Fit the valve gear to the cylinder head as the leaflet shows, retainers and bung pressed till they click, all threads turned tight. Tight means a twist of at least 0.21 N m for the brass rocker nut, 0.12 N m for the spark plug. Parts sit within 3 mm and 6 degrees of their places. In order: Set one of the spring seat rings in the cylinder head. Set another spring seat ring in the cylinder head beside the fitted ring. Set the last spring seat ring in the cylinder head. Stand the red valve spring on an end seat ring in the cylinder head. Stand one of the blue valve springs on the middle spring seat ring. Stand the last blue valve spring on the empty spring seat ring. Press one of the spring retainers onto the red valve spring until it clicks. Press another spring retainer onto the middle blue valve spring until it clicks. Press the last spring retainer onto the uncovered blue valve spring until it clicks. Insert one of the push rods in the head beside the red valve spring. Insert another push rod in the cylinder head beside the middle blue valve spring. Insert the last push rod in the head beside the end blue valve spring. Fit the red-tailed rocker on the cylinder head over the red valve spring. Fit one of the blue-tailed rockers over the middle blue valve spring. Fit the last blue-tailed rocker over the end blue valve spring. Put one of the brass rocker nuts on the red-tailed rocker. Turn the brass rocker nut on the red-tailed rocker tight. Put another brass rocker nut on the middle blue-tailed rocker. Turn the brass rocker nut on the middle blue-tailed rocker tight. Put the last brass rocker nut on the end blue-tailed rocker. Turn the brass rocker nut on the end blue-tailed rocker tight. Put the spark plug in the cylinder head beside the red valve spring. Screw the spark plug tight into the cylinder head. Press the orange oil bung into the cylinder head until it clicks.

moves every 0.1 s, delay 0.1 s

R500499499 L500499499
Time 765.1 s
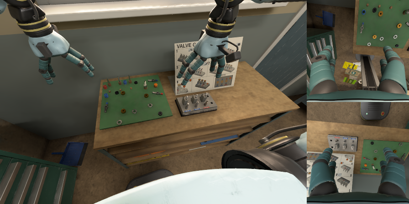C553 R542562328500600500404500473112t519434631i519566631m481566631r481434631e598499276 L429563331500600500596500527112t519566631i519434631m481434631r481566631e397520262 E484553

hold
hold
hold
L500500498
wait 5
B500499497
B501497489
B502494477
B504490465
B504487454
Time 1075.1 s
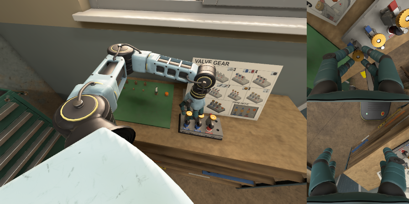C550 R605563230500600500438500578112t519434631i519566631m481566631r481434631e578500159 L545612327500600499573500432015t518516631i519484631m481484631r481516631e472554349 E551550

L499500499500423500500
L499499500500424500500
L499499500500424500500
L499499499500424500500
L500500499500423500500e501500500
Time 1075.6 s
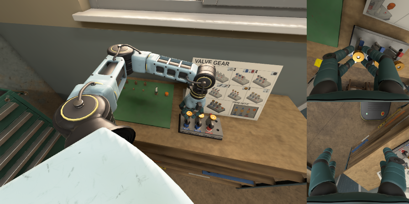C550 R605563230500600500438500578112t519434631i519566631m481566631r481434631e578500159 L545612327500600500596500528015t518516631i519484631m481484631r481516631e471554349 E551550

L500500499500423500500
L500500500500423500500
L499499500500424500500
L499499500500424500500
L499499499500424500500
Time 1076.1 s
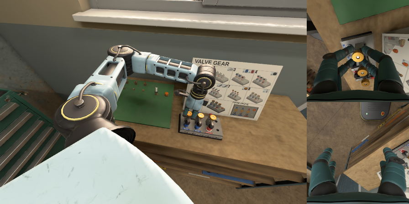C550 R605564230500600500438500578112t519434631i519566631m481566631r481434631e578500159 L545613327500600500524500597015t518516631i519484631m481484631r481516631e471555349 E551550

L499500499500423500500e501501500
L499500499500423500500
L499500499500427500500
L499499499500447500500
L499499499500469500500
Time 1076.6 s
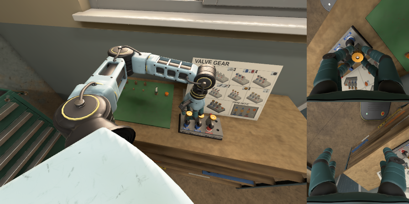C550 R605563230500600500438500578112t519434631i519566631m481566631r481434631e578500159 L545612327500600500430500571015t518516631i519484631m481484631r481516631e472556349 E551550

hold
hold
L499500500
hold
hold
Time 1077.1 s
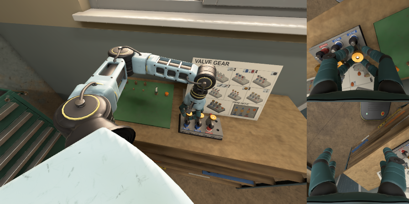C550 R605563230500600500438500578112t519434631i519566631m481566631r481434631e578500159 L545612327500600500418500557015t518516631i519484631m481484631r481516631e472556349 E551550

hold
hold
L500500499
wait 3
Lt500495500i500505500m500505500r500495500
hold
L499499499500501500500t500495500i500505500m500505500r500495500
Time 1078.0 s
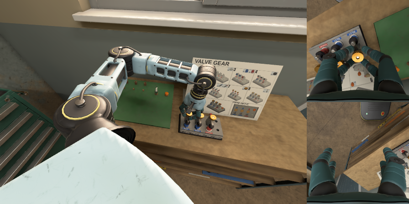C550 R605563230500600500438500578112t519434631i519566631m481566631r481434631e578500159 L545613327500600500418500557012t518514631i519486631m481486631r481514631e472556349 E551550

Lt500495500i500506500m500505500r500494500
Lt500495500i500505500m500505500r500494500
L499500499500505500500t500495500i500505500m500501500r500494500
L499500499500525500500t500499499i500502499m500503499r500497499
L499500499500548500500t500496498i500506497m500508496r500493496e501497500
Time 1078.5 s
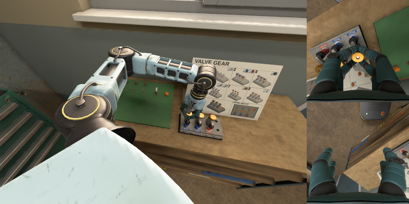C550 R605563230500600500438500578112t519434631i519566631m481566631r481434631e578500158 L545612327500600500419500558000t518508632i519492632m481490632r481509632e472556349 E551550

L499500499500566500500t500496497i500508496m500509496r500492495
L499499499500575500500r500491495
L499499499500579500500t500496498i500508496m500508496r500491496
L499499499500580500500t500495498i500509496m500509496r500490496
L499499499500580500500i500510495m500510496r500489495
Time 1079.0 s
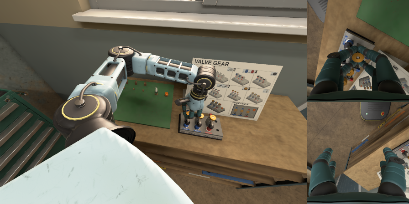C550 R604564230500600500438500578112t519434631i519566631m481566631r481434631e578500158 L545613327500600500486500599000t519507630i519493631m481493630r481508631e472555348 E551550

L499498499500580500500e499496501
L499498499500580500500
L499498500500581500500t499495498
L499498500500581500500m500508496
L499499500500580500500t499495498
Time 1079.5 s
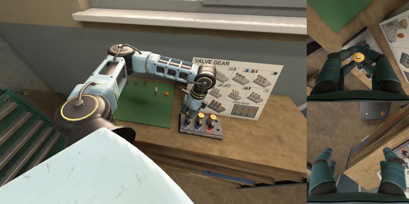C550 R605563230500600500438500578112t519434631i519566631m481566631r481434631e578500158 L545612327500600500587500548000t519506630i519493630m481495630r481507631e472554349 E551550

L499499499500580499500e500496500
L499499499500580499500
L499498499500580500500
L499498499500580500500
L499498498500581500500
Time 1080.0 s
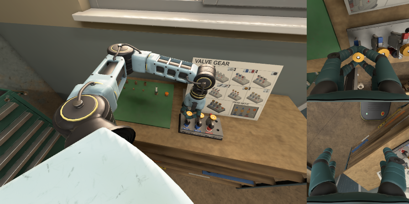C550 R604563230500600500438500578112t519434631i519566631m481566631r481434631e578500158 L545613327500600500584500445000t519506630i519493630m481495630r481507631e472553349 E551550

L499499498500581500500
L499499498500581500500
L499498498500580500500t499496498i500510496e502497500
L499498499500580500500m500506497r500491496
L499498499500577500500
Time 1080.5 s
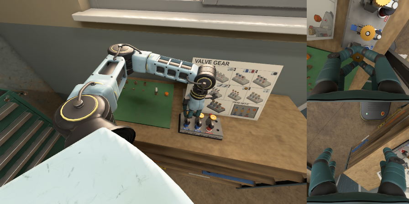C550 R604563230500600500438500578112t519434631i519566631m481566631r481434631e578500158 L545613327500600500490500401000t519502628i519493631m481497629r481506630e472553348 E551550

L499499499500557500500
hold
Lt499500501i500510495m500503499
Lt499500500i500512494m500504498r500488495
L499499499t499499500
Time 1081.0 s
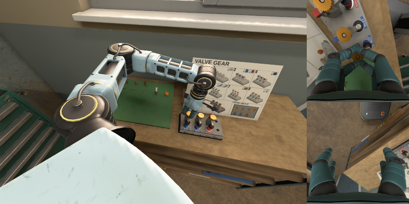C550 R604563230500600500438500578112t519434631i519566631m481566631r481434631e578500158 L545613327500600500436500423000t519501628i519492632m481499628r481508631e472553349 E551550

L499499499500501500500i500513494
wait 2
Lm500505498
Lt499504501i500507496m500499500r500495497
Lt499514502i500494499m500487502r500507499
Lt499521502i500486499m500479502r500516499
Lt499521502i500484500m500477503r500515500
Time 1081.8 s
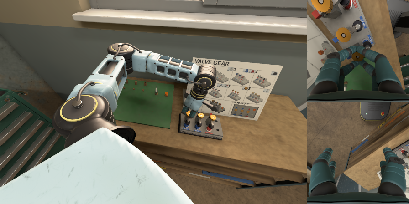C550 R604563230500600500438500578112t519434631i519566631m481566631r481434631e578500158 L545613327500600500435500424004t519509630i519489631m481494629r481510631e472553349 E551550

Li500486499m500482501r500512500
Lt500505500i500493500m500492500
Li500498500m500498500
L499500499500497500500t500499500m500501500
L499500499500479500500
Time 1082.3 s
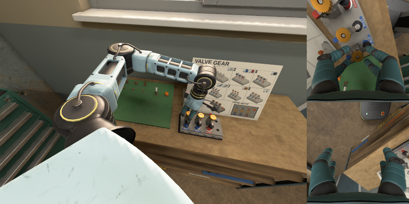C550 R605563230500600500438500578112t519434631i519566631m481566631r481434631e578500159 L545612327500600500435500424034t519525631i519475631m481474631r481524631e472553349 E551550

L499500499500459500500
L499499500500442500500e501498500
L499499500500435500500
L499499500500432500500
L499500499500431500500
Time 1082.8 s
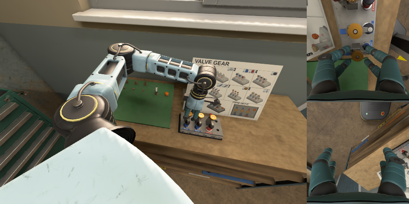C550 R605563230500600500438500578112t519434631i519566631m481566631r481434631e578500159 L545613327500600500490500400033t519525631i519475631m481475631r481524631e472553349 E551550

L499500499500430500500
L499500499500430499500
L499499499500431500500
L499499499500431500500
L499499495500431500500e502498500
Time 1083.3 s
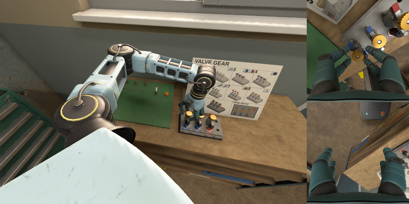C550 R605563230500600500438500578112t519434631i519566631m481566631r481434631e578500159 L545613327500600499575499434033t519525631i519475631m481475631r481524631e472554349 E551550

L500498491501430500500
L503498488501430500500
L505498488500434500500
L505498491500452500500
L503499494500472500500
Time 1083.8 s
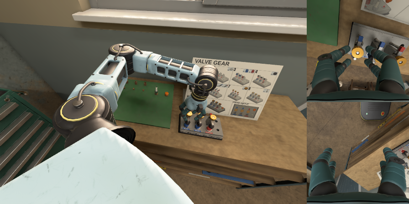C550 R605563230500600500438500578112t519434631i519566631m481566631r481434631e578500159 L546612324500600500599500513033t519525631i519475631m481475631r481524631e473554349 E551550

hold
hold
hold
hold
Lt500494500i500506500m500506500r500494500
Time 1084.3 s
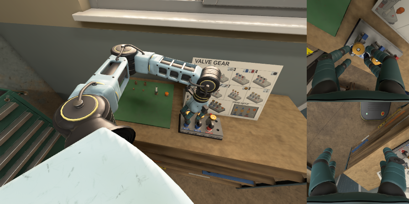C550 R605563230500600500438500578112t519434631i519566631m481566631r481434631e578500159 L547612323500600500593500536033t519525631i519475631m481475631r481524631e475554349 E551550

Lt500488500i500512500m500512500r500488500
Lt500488500i500512500m500512500
Lt500497498i500505498m500505498r500496498
Lt500484492i500524488m500520489r500480489
Lt500472483i500541472m500535475r500465475
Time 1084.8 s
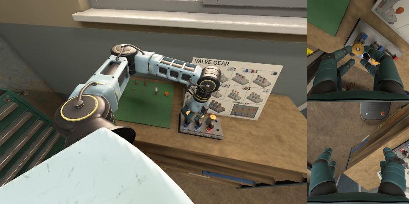C550 R604563230500600500438500578112t519434631i519566631m481566631r481434631e578500159 L547612323500600500593500536023t519520632i519481632m481486630r481514630e475554348 E551550

Lt500467479i500546464m500538468r500461468
Lm500530475r500470475
L499499499500503500500t500465480i500547463m500532474r500468474
L497498499500514500500
L495498499500523500500
L495498499500522500500
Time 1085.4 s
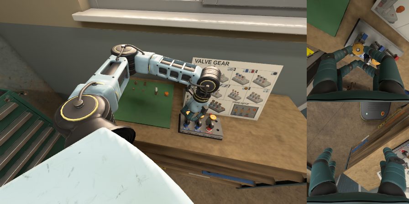C550 R604563230500600500438500578112t519434631i519566631m481566631r481434631e578500158 L547612322500600500595500532020t519518630i519482631m481495625r481504625e475554348 E551550

hold
hold
hold
hold
hold
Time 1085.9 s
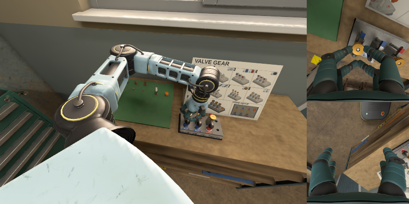C550 R604563230500600500438500578112t519434631i519566631m481566631r481434631e578500158 L546612322500600499599500514020t520518630i519482631m481495625r481504625e474554349 E551550

L497499499501513499500
L495499499501522499500
L495499500500522499500
L497499500500515500500
hold
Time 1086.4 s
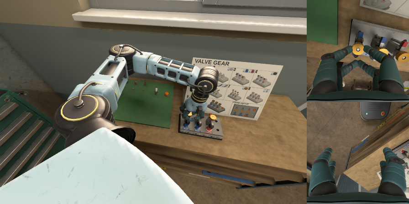C550 R604563230500600500438500578112t519434631i519566631m481566631r481434631e578500159 L545612322500600500600500495020t520518630i519482631m481495625r481504625e473554349 E551550

hold
Lt498466480i501547462r500468473
hold
hold
L498498500500505499500
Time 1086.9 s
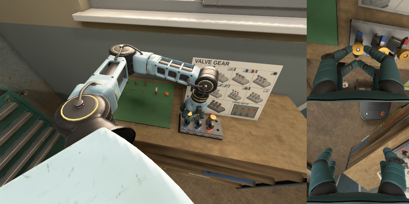C550 R605563230500600500438500578112t519434631i519566631m481566631r481434631e578500159 L545612322500600500600500493020t520518630i519482631m481495625r481504625e473554349 E551550

L498498500500508499500
L498499500500508499500
Li501547461m500532473
Li501547461
Li501547461
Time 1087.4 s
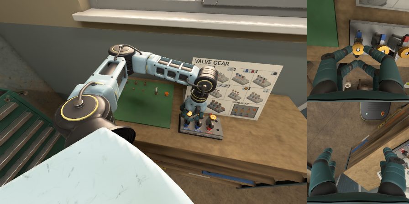C550 R605563230500600500438500578112t519434631i519566631m481566631r481434631e578500159 L545612322500600499599500487020t520518630i519482631m481495625r481504625e472554349 E551550

Li501547461
Li502547461
L499499500501503500500i502547461
L498499500501506500500i502547461
L498498500500509500500i502547461
L498498500500508500500i502547461
Lt498466481i502547461
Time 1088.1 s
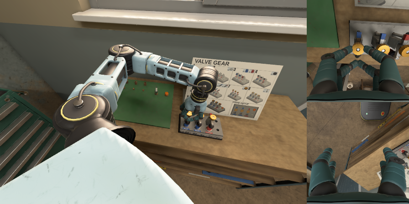C550 R605563230500600500438500578112t519434631i519566631m481566631r481434631e578500159 L544612323500600500598500482020t520518630i519482631m481495625r481504625e472554349 E551550

Li502547461
Li502547462
Lt500466481i502546462
Li502547462
Lt500473487i502539474m500526481r500474481
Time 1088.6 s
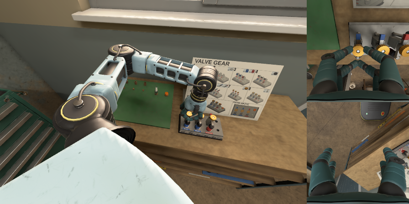C550 R604563230500600500438500578112t519434631i519566631m481566631r481434631e578500158 L544612323500600500598500479019t519518630i519483630m481495626r481505626e472554348 E551550

Lt500490497i501515494m500510495r500490495
Lt500501500i500499500m500499500r500501500
Lt500503500i500497500m500497500r500503500
Lt499504500i500496500m500496500r500504500
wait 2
Lt500499500i500499500m500493502r500507502
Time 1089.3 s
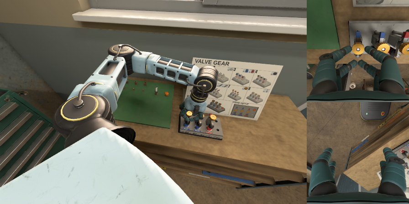C550 R604563230500600500438500578112t519434631i519566631m481566631r481434631e578500159 L544612323500600500598500479029t518523630i519478631m481491626r481509626e472554349 E551550

Lt501500500i500498500m500490503r500511503
Lt501501500m500488504r500512504
L499498499m500490503r500510503
L499490499
L497482502m500496501r500504501
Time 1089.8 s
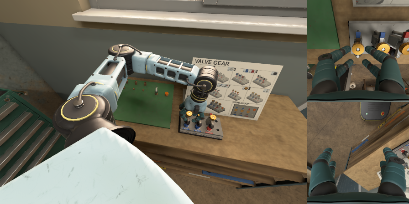C550 R605563230500600500438500578112t519434631i519566631m481566631r481434631e578500159 L544612322500600500598500479031t519524630i519476631m481479630r481521630e472554349 E551550

L489478514t500501501
L479480528
L468490545e459494499
L460501557500499500500e451497496
L454508565e448498493
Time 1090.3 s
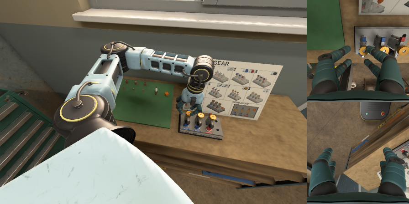C550 R604563230500600500438500578112t519434631i519566631m481566631r481434631e578500159 L539605330500600500598500479033t519525631i519476631m481476631r481524631e465552349 E551550

L452512568500498500500
L451513569
L452513568501498500500
L452512568
L453512566
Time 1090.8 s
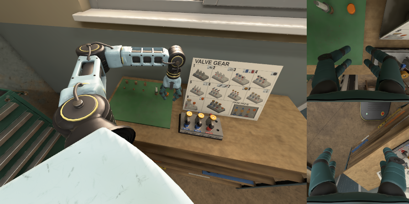C550 R605564230500600500438500578112t519434631i519566631m481566631r481434631e578500158 L520610359501600499598499481033t519525631i519476631m481476631r481524631e444552345 E551550

L458511558501499501500
L466509547
L478505530
L489502515501499500500
L496500505
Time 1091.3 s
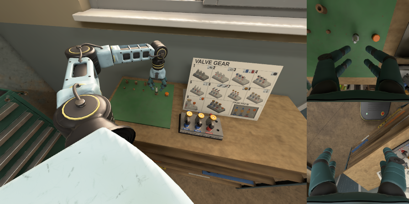C550 R605563230500600500438500578112t519434631i519566631m481566631r481434631e579500158 L507614379500600499598500482033t519525631i519476631m481476631r481524631e439552343 E551550

hold
hold
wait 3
L501499498
hold
hold
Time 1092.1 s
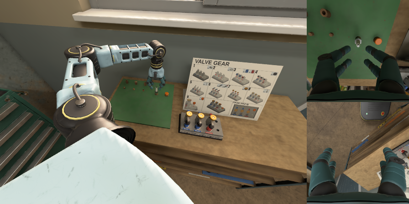C550 R605564230500600500438500578112t519434631i519566631m481566631r481434631e578500158 L506614380500600500599500483033t519525631i519476631m481476631r481524631e439552343 E551550

hold
hold
L499504498t500494499i500504500m500504500r500496500
L499510497
L499516497t500495500
L499519498t500496500i500504500m500504500r500496500
